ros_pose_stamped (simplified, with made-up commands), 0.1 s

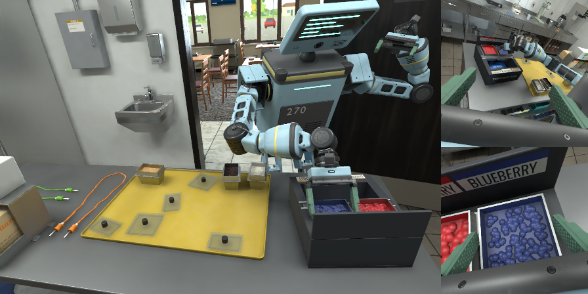R 681 -193 144, 66 -15 -73, -21 -98 0, 110. L 235 286 480, 61 -73 -30, -72 -67 19, 110. Base. Camera 1200 -570 653, -89 12 -44, 17 98 -7
right_pose: {position: {x: 0.6807, y: -0.1933, z: 0.1436}, orientation: {x: 0.926, y: -0.099, z: 0.363, w: 0.041}}
right_gripper: {position: 0.1100}
left_pose: {position: {x: 0.2353, y: 0.2856, z: 0.4805}, orientation: {x: 0.761, y: -0.269, z: 0.506, w: 0.304}}
left_gripper: {position: 0.1100}
base: {forward: 0.0000, left: 0.0000, turn_left: 0.000}

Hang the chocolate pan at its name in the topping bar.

right_pose: {position: {x: 0.6722, y: -0.2018, z: 0.1797}, orientation: {x: 0.925, y: -0.100, z: 0.364, w: 0.041}}
left_pose: {position: {x: 0.2350, y: 0.2858, z: 0.4807}, orientation: {x: 0.761, y: -0.269, z: 0.506, w: 0.304}}
base: {forward: -0.0001, left: -0.0001, turn_left: 0.000}
